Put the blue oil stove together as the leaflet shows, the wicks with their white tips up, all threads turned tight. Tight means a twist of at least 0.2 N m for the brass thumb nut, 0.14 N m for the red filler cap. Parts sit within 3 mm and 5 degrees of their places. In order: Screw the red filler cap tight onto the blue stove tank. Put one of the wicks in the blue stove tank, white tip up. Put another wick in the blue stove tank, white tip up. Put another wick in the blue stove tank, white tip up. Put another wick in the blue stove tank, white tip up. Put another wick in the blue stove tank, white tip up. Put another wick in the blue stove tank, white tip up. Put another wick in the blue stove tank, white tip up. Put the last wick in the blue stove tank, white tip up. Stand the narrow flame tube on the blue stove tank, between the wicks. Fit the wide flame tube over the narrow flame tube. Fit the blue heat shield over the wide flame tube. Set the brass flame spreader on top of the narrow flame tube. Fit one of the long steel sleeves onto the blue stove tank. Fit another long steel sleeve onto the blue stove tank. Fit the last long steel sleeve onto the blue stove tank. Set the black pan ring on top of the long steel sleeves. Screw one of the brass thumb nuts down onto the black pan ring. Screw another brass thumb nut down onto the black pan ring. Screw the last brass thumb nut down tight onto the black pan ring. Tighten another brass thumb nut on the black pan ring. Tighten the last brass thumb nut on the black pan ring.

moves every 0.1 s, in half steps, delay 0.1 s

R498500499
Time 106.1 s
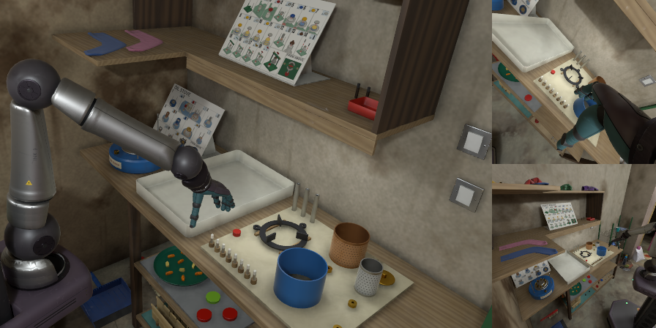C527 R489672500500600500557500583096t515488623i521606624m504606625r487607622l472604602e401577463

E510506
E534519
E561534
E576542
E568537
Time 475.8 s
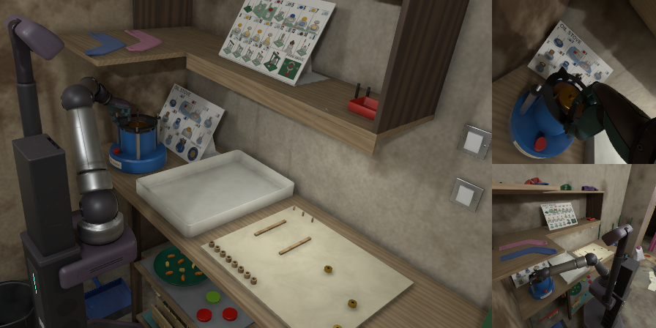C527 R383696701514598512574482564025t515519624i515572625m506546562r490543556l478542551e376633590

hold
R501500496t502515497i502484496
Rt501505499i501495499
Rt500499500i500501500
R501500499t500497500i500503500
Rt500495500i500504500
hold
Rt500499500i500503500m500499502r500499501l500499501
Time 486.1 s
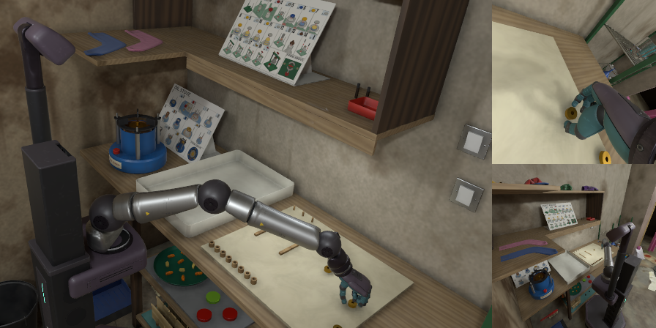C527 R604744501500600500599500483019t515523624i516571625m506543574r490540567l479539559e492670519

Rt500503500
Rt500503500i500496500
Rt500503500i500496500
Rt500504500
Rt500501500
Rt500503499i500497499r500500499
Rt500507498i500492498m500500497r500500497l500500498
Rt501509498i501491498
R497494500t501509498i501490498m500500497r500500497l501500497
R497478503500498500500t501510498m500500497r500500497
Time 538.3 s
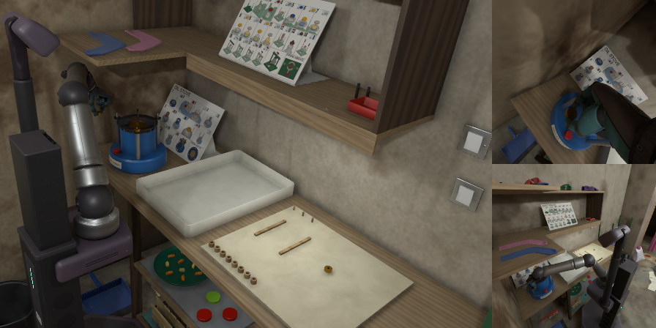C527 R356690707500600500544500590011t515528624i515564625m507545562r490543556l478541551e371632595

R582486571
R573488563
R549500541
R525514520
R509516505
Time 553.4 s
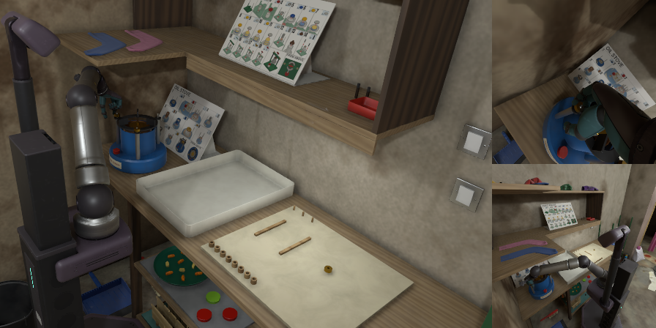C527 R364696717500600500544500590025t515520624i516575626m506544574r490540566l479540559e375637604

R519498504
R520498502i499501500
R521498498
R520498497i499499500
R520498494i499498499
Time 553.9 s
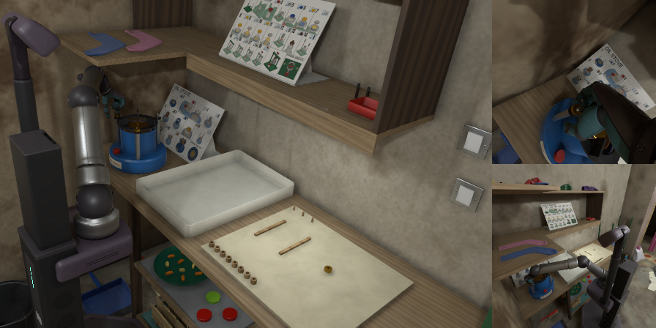C527 R367696718500600500544500590025t515520624i515577626m506544574r490540566l479540559e376638605

R517500491i499496499
R517500488
R515498487i499494500
R512498487
Ri500492500
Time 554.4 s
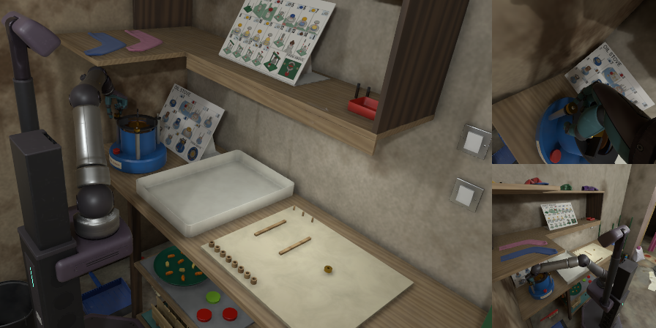C527 R370696717500600500544500590026t515520624i514578625m506544574r490540566l479540559e377636604

hold
Ri501491499
hold
Ri501491498
hold
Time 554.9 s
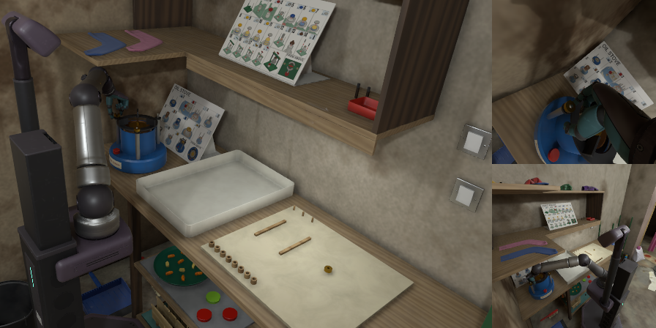C527 R371696717500600500544500590025t515520624i514576626m506544574r490540566l479540559e377636603

Ri501491499
Ri501491499
Ri502490499
R500498492
R501498487
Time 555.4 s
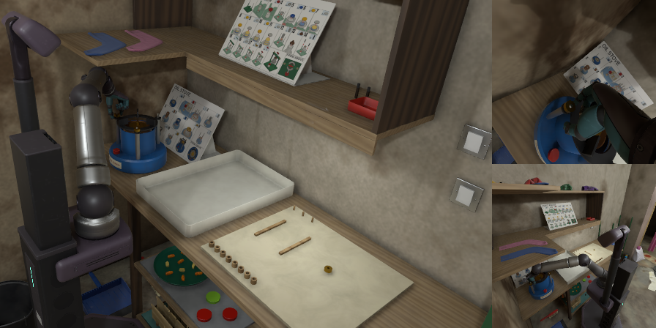C527 R372696717500600500545500590025t515520624i514575625m506544574r490540566l479540559e377636603

R502498483i501489498
R502498480
R499498480
R497498480i502490499
R492498482
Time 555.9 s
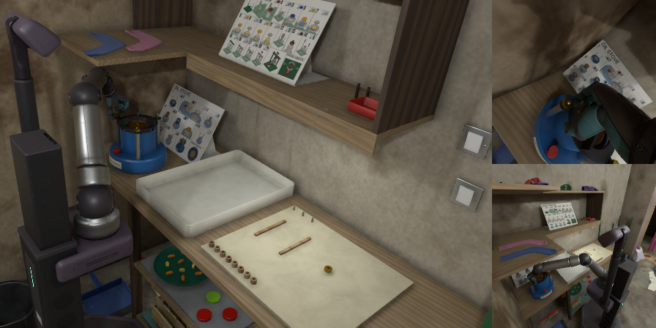C527 R373696714500600500545500589023t515520624i515572625m506544574r490540566l479540559e378634601

R491498483i501494499
R487498485
R487498485i501499500
R485498486i501501500
R487500491i500503501
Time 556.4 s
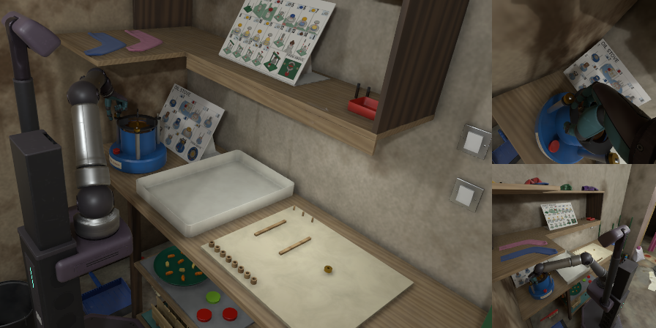C527 R371696712500600500545500590020t515520624i516566624m506544574r490540566l479540559e377632598

R487498493i499504501
R486498495i499504501
R484498496i500505501
R484500499
R485500502i500505500
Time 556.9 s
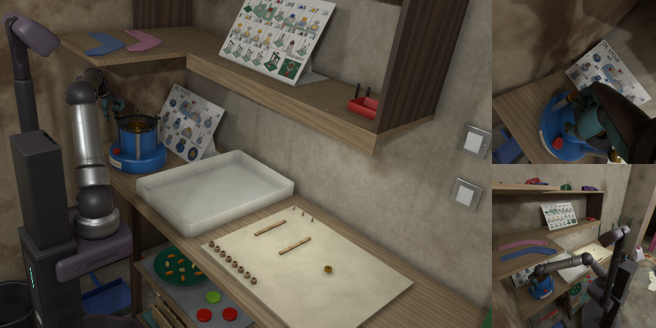C527 R368696710500600500545500590022t515520624i515570625m506544574r490540566l479540559e376632598

R486500503i500505500
R487500505i500506500
R490500507
R492500512i499506501
R493500513
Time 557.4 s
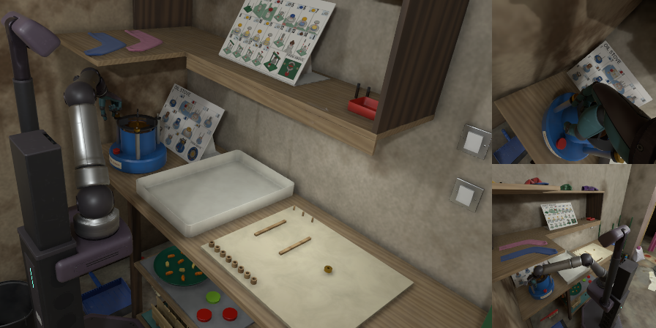C527 R365696711500600500545500590023t515520624i515572625m506544574r490540566l479540559e375633599

R496500513
R499500513
R505500513i500506500
R506498514
R509498514
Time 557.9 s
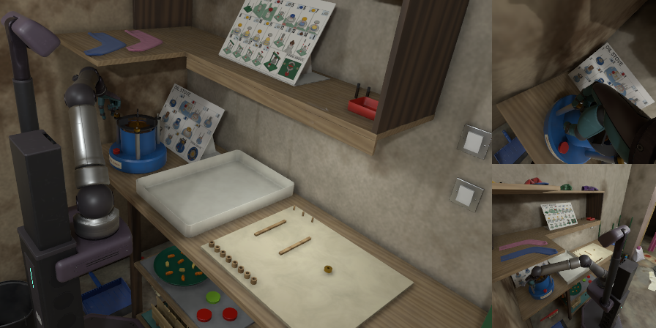C527 R363696714500600500544500590023t515520624i515572625m506544574r490540566l479540559e374636602

R510498512i499506501
R513498509
R514500508
R514500508i499502500
R517500505i498501500
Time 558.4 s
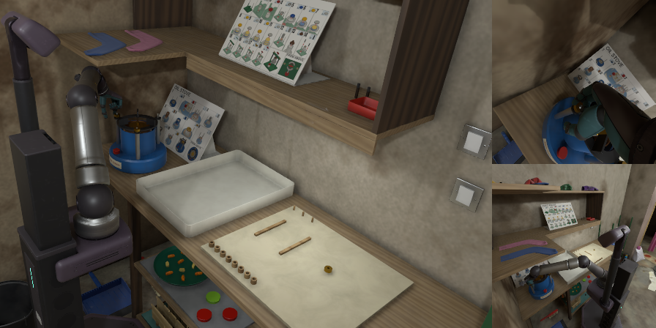C527 R365696717500600500544500590025t515520624i515576626m506544574r490540566l479540559e375638604

R519498504
R520498499i498500499
R520500497
R520500494i499498499
R518498492i499497500
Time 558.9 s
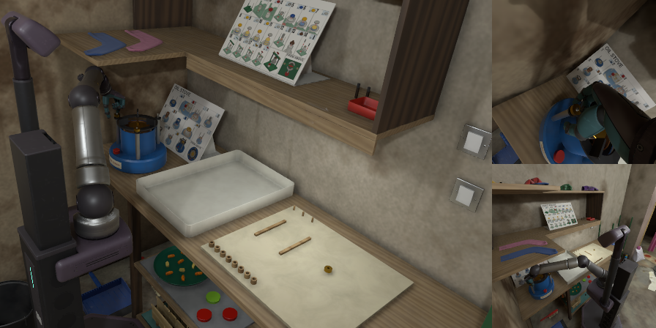C527 R367696718500600500544500590026t515520624i514578625m506544574r490540566l479540559e376638605

R518498489i500495500
R515498487i500494500
R514498485i500493499
R512498484i500493499
R509498484i501492499
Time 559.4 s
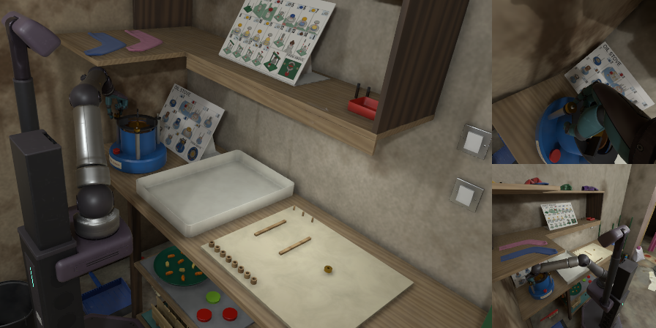C527 R371696717500600500544500590026t515520624i514578626m506544574r490540566l479540559e377636603

R506500481i501492499
R504498481i501492499
R499498480i501492499
R496498480i501492499
R495498482
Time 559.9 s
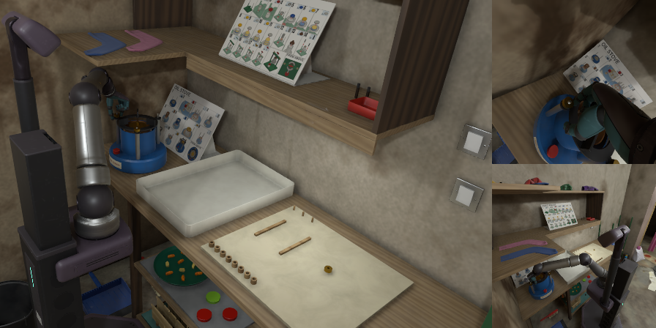C527 R372696714500600500545500590024t515520624i514575625m506544574r490540566l479540559e378634601

R491498483i501493500
R490498485
R485498486
R487500488
R484500491i501498500
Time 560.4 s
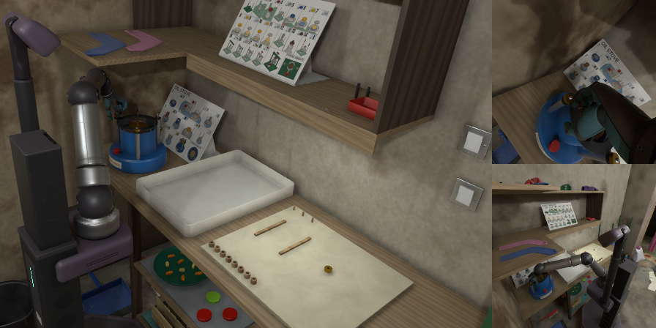C527 R371696711500600500545500589022t515520624i515570625m506544574r490540566l479540559e377632598

R484500493i501501500
R486498495i500504500
R487498496i500505500
R487498499i500505500
R484498502i500505500
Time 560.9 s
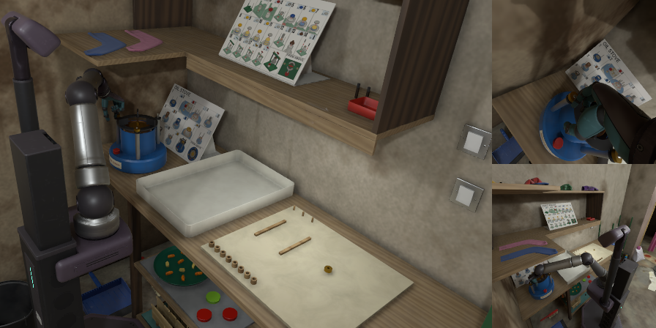C527 R368696710500600500545500590021t515520624i516569625m506544574r490540566l479540559e376632598

R485500505i500505501
R486500506i499506501
R490500507
R493500510i500506501
R495500511i500506501
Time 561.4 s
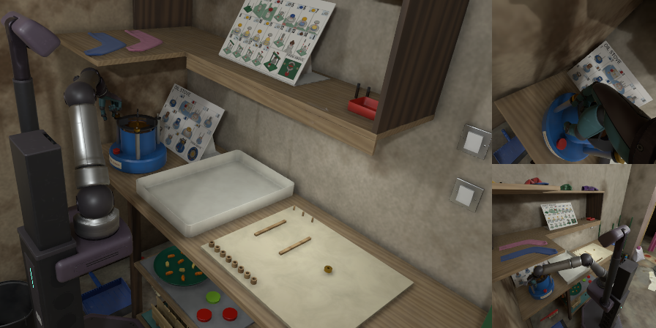C527 R365696711500600500544500590022t515520624i515571625m506544574r490540566l479540559e375633599

R496500513
R499500513
R503500514i499506500
R506498514
R509498514i499506500
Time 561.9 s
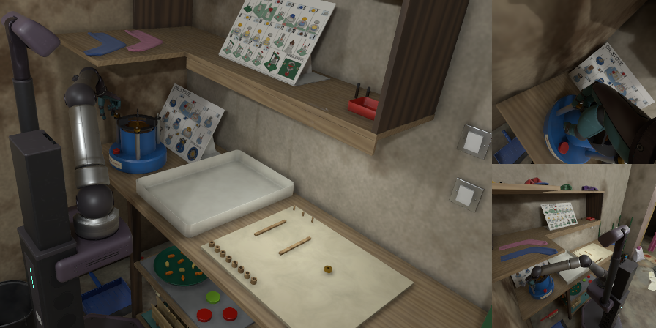C527 R363696714500600500544500590023t515520624i516572626m506544574r490540566l479540559e374636602

R512498511
R513500509i499506500
R516500509
R517500508
R520498505i498507501
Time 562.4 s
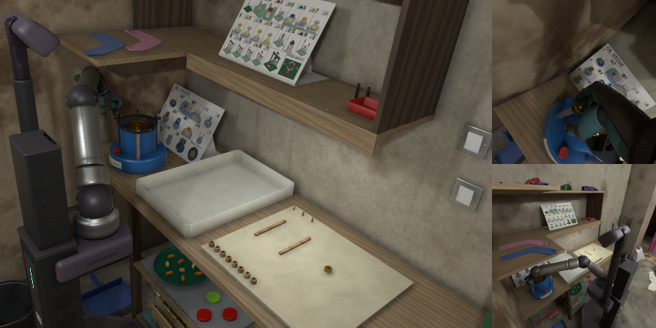C527 R364696717500600500544500590023t515520624i516572625m506544574r490540566l479540559e375638604

R521498504
R526500502
R500498497500500500500
Ri497510500
Ri496510500
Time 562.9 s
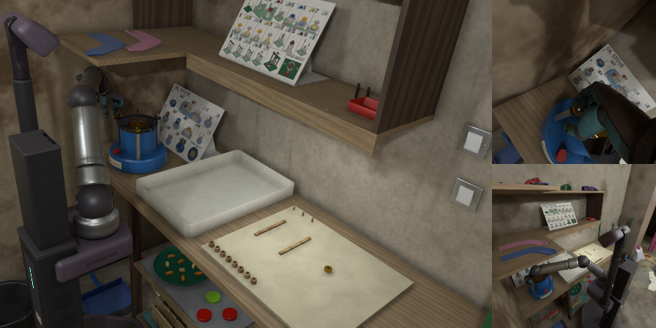C527 R366696718499600500543500590022t515520624i516571625m506544574r490540566l479540559e376638605

hold
R503500497i498501500
Ri500498500
Ri500496500
Ri501494500
Ri501493500
Ri501492500
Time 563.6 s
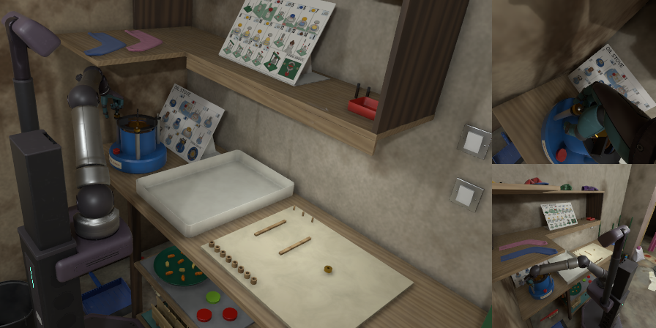C527 R366696718500600500544500590027t515520624i514580626m506544574r490540566l479540559e375638605

Ri501492499
Ri501495499
R500482494t500504500i501493499m500500499r500500499
R501462496t501508499i502489499m500500497r500500497l500500497
R513454504t501510498i502487498
R532462516t500496500i499500500m500500501r500500501l500499501
R559476533500498500500t499492501i499506501l500500502
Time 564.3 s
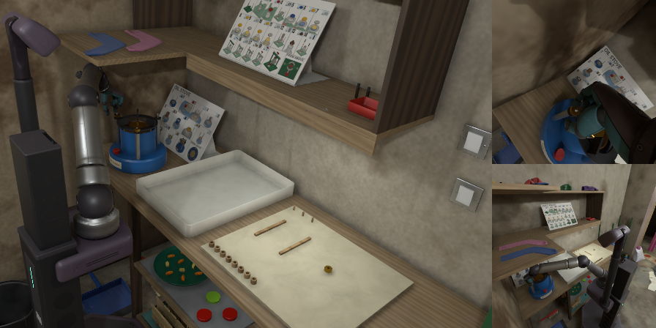C527 R366692718500600500544500590014t516527623i516569625m506544572r490540563l479540557e376638605

R588484549i499506501
R609484556m500500501
R623488550l501500501
R631492530
R636498507501502499500
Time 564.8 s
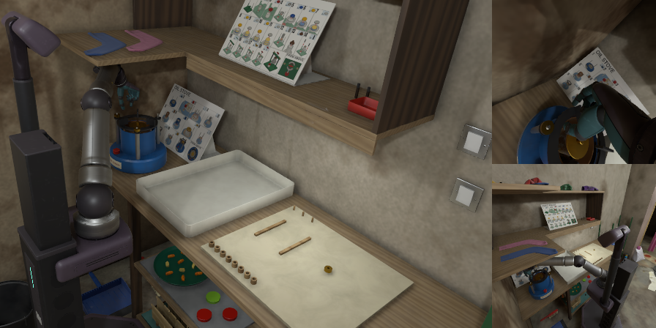C527 R384688728500600500543501590025t515519624i515574625m506544574r490540566l479539559e385644613

R634504480501504499500
R632510459501506499500
R628514445500508500500
R627516441500508500500
R625518439500508500500
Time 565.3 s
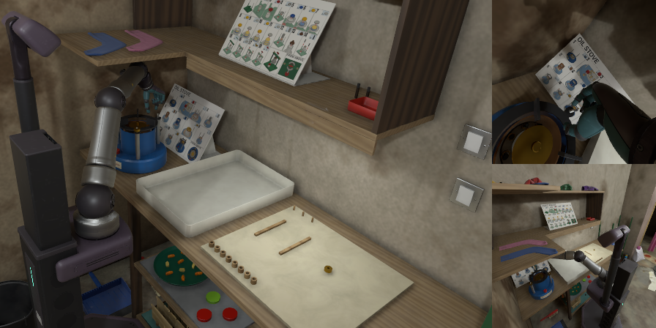C527 R413689725500600500545500589025t515519624i515574625m506544574r490540566l479539560e397639610

R625518439500508500500
R625518439500510500500
R625518439500510500500
R625518439501510499500
R625518436501508499500
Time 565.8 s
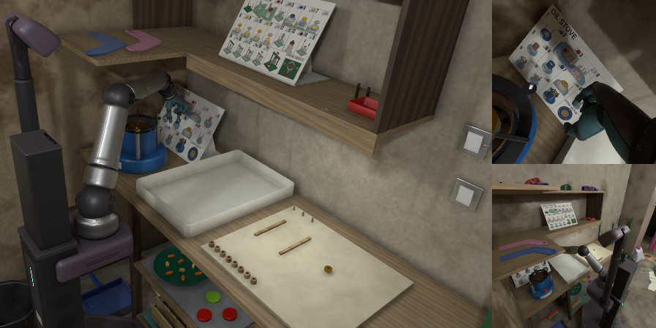C527 R440694712500600500551500586025t515519624i515574625m506544574r490540566l479539560e406632602

R621518429500508500500
R616518422500510500500
R609518413500512500500
R603518405500512500500
R593520395500514500500
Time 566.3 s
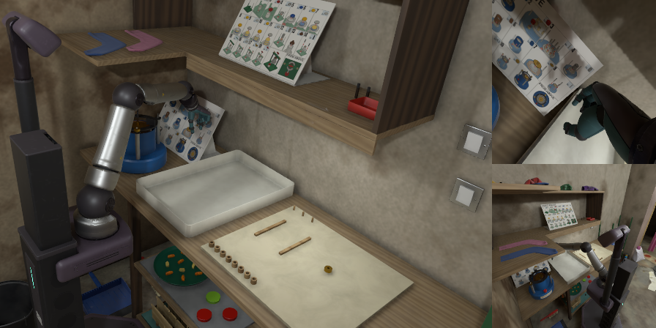C527 R466698698500600500557500582025t515519624i515574625m506544574r490540566l479539560e415629594

R585520388500514500500
R578520384500514500500
R577518383499514499500
R577518383500516500500
R575520381500516500500
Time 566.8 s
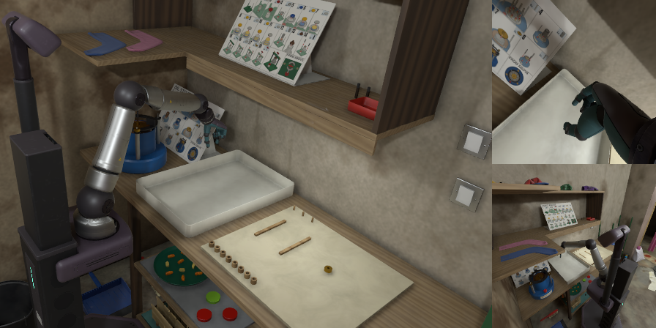C527 R484703675500600500565500576025t515519624i515574625m506544574r490540566l479539560e419624583

R577520380500514500500
R575520381500514500500
R577520383500514500500
R577520383500516500500
R578522384499518499500
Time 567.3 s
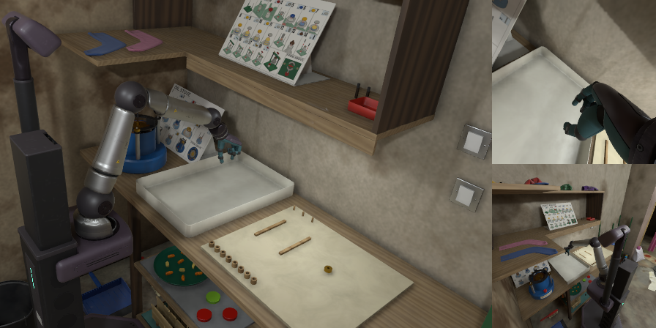C527 R501707650500600500573500568025t515519624i515574625m506544574r490540566l479539560e422621574

R580522386499518499500
R581524387500520500500
R584526387500520500500
R585528388500522500500
R585528391500522500500
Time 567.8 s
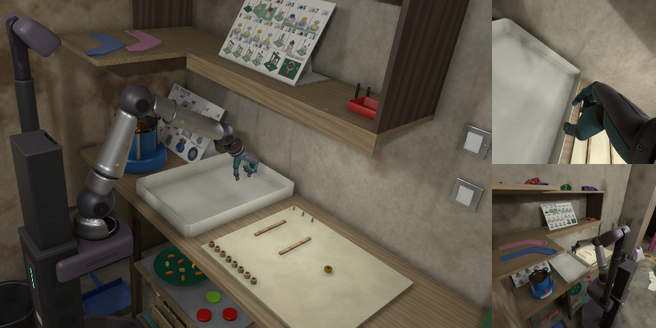C527 R518712626500600500582500557025t515519624i515574625m506544574r490540566l479539560e429622568

R586526394500524500500
R587526395499524499500
R588528394499524499500
R587528392499524499500
R587528392501524499500
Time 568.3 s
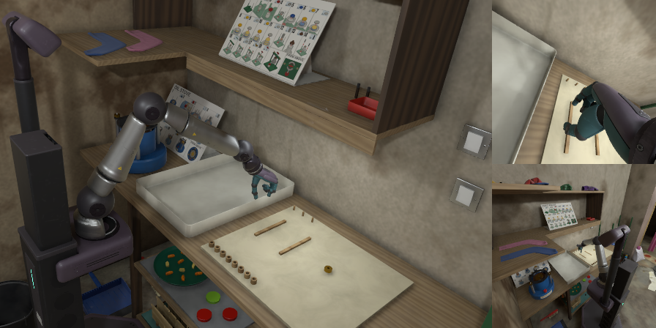C527 R537719603500600500590500543025t515519624i515574625m506544574r490540566l479539560e439626564

R587528392501524499500
R587528392500522500500
R587528392500522500500
R586528394500524500500
R586528394499524499500
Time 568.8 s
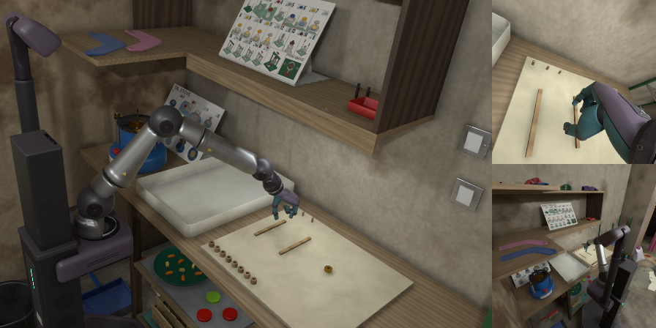C527 R556725580499600500596501527025t515519624i515574625m506544574r490540566l479539560e452634560

R586528394499524499500
R586528394500524497500
R586526394501524499500
R584526395501524499500
R582526401499522499500
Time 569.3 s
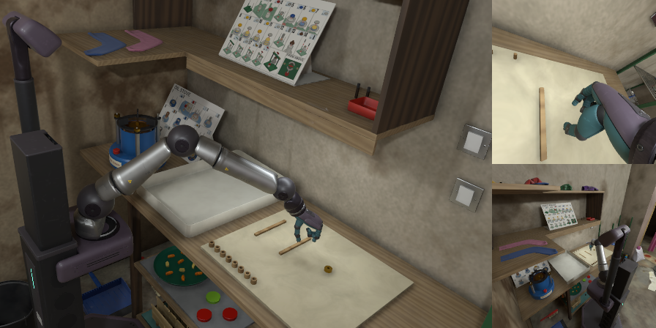C527 R575731557500600500600500509025t515519624i515574625m506544574r490540566l479539560e466647555

R573526410499520499500
R557528430499516499500
R537534452
R519540477500506497500
R507542490
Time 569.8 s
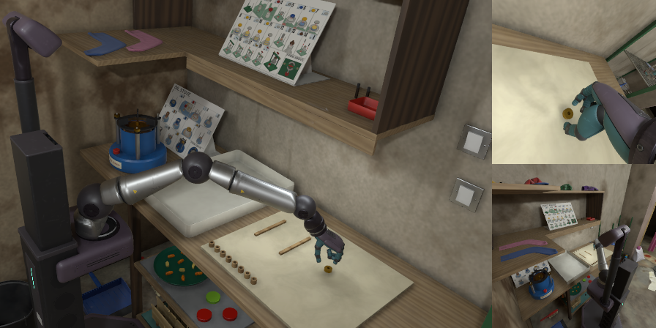C527 R590738540499600500600501495025t515519624i515574625m506544574r490540566l479539560e477665548

R500532497
R497518500500500500500
hold
R497498500
hold
